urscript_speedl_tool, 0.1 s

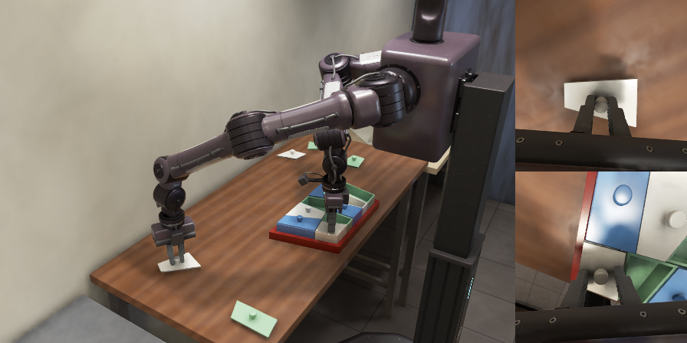R 209 820 1224, 0 100 0, 6 0 100, 36. L -237 864 1118, 1 100 0, 91 0 41, 17. Base. Camera 1739, 0 46 89, 100 1 0

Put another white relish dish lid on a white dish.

speedl(in_tool([-0.004, 0.001, -0.019, 0.00, 0.00, 0.00]), a=5) # right
rq_move(172) # right
speedl(in_tool([0.000, 0.001, -0.022, 0.00, 0.00, 0.00]), a=5) # left
rq_move(232) # left
set_base([0.000, 0.000, 0.00])
